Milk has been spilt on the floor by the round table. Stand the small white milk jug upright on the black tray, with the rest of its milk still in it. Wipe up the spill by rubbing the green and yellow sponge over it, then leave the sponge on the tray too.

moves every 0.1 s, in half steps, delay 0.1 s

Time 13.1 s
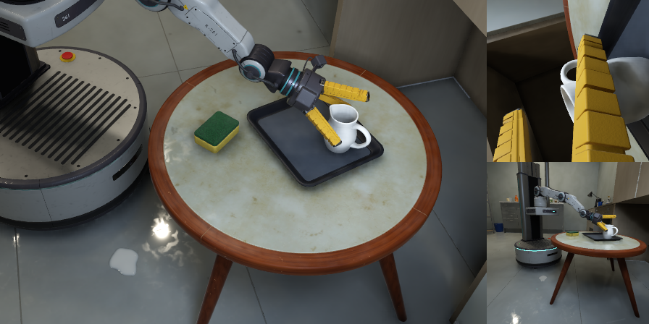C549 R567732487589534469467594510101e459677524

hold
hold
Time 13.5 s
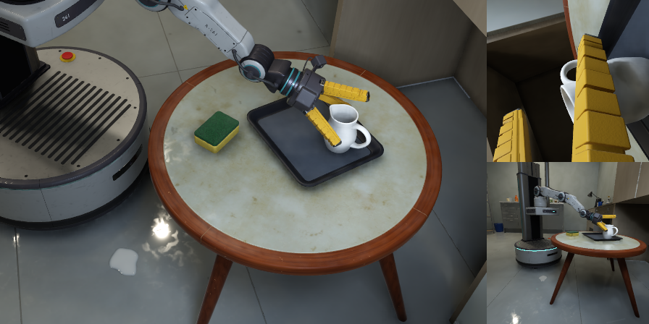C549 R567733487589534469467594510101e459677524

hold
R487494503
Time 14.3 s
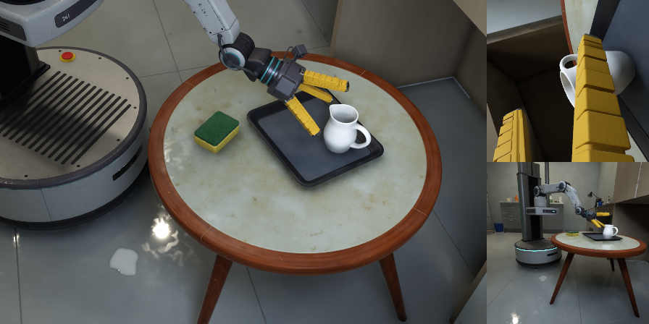C549 R556729490588536469465593510101e461656523

R381520501506496562500
R378526498508494569500
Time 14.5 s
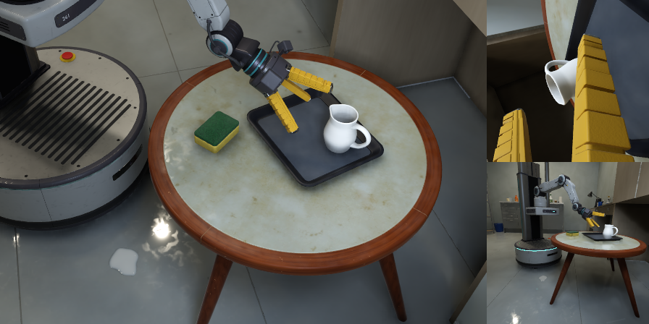C549 R541730491578556471445583512101e460644522

R378530498510492570500
R378528498514492568500
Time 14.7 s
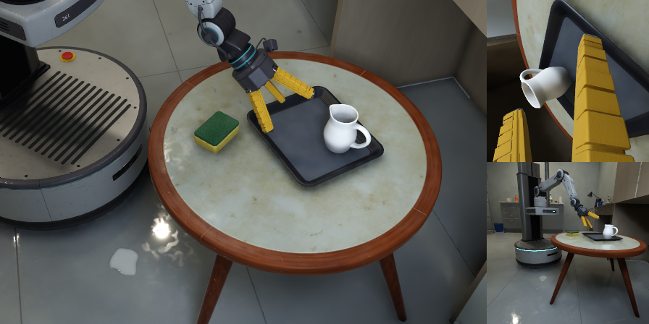C549 R529733491562574475426566512101e457635521

R376528497518490569500
R379526497521490566500
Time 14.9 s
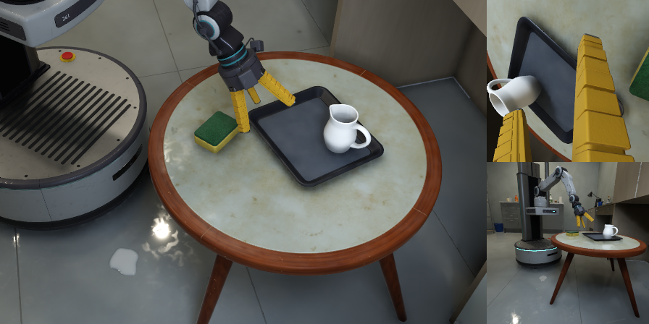C549 R516736492544588481412546513101e455629519

R388524499522492559500
R403518498521492550500
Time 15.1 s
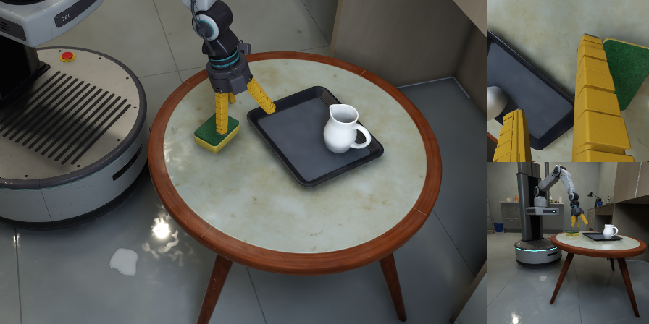C549 R503739492523597489404524512101e453628517

R432514498517494537500
R457508499512498523500
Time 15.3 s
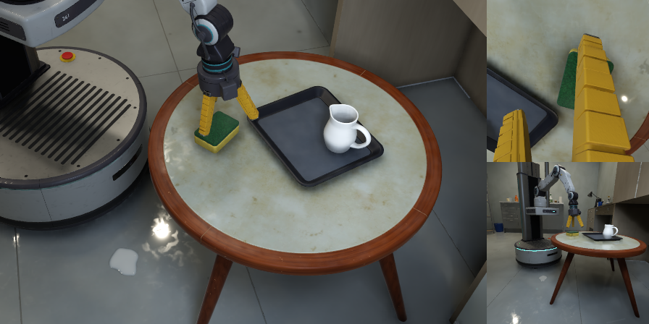C549 R494741492507600496401507510101e452629514

R480504499
hold
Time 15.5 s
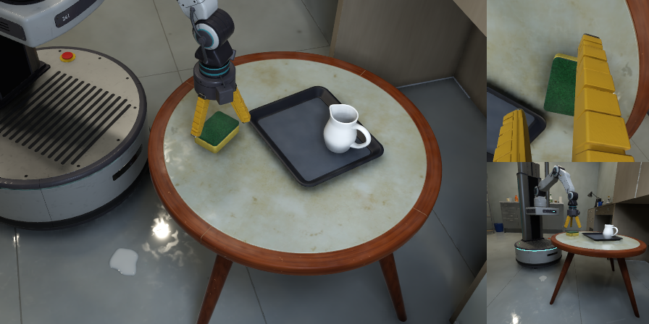C549 R491741492501600500401501510101e452630513

hold
hold
